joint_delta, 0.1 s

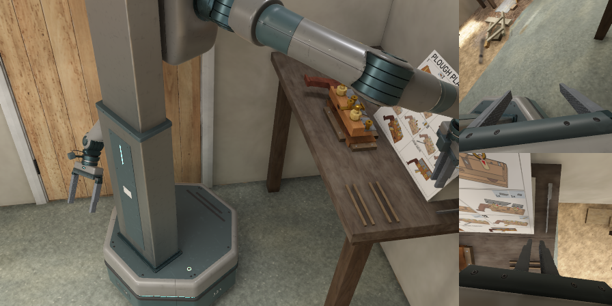R joints 65 94 -92 77 -81 64 23, 352 -796 903, 0 1 -100, -66 -75 -1, 19. L joints -5 -6 127 36 127 42 101, -256 251 392, -56 -31 -77, -17 95 -26, 128. Torso joints 794. Base. Camera -753 -1030 1845, 53 51 -67, 71 -70 3

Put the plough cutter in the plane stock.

R467441474357566463338500 L500500500499500500500500 B500500500
